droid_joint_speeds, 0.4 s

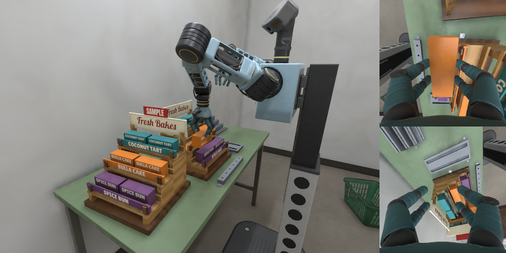R joints 106 69 -80 105 110 -100 -117, 444 -279 411, 9 23 -97, -93 37 0, 54, tips 18 -35 131, 19 35 131, -19 34 131, -19 -35 131. L joints -48 138 40 133 102 -57 -104, 344 163 211, 0 0 -100, 100 3 0, 41, tips 19 29 131, 19 -29 131, -19 -29 131, -19 29 131. Torso joints 761. Base. Camera -88 945 532, 52 -80 -31, -84 -54 0

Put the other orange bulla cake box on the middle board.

[0.00, 0.00, 0.00, 0.00, 0.00, 0.00, 0.00, 0.52, 0.000, 0.000, 0.000, 0.000, 0.000, 0.000, 0.000, 0.000, 0.000, 0.000, 0.000, 0.000, -0.01, 0.10, 0.19, 0.01, -0.40, 0.01, 0.37, 0.76, 0.000, 0.000, 0.000, 0.000, 0.000, 0.000, 0.000, 0.000, 0.000, 0.000, 0.000, 0.000, 0.001, 0.000, 0.000, 0.000]
